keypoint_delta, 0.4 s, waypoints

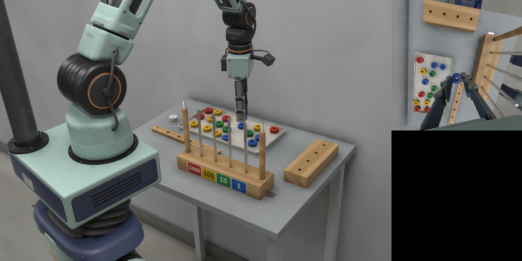R 89 630 1223, 0 100 0, -23 0 -97, 29. Base. Camera 781, -3 49 87, 100 7 0

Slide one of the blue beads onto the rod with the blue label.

R498404377511500485487499512 B500500500
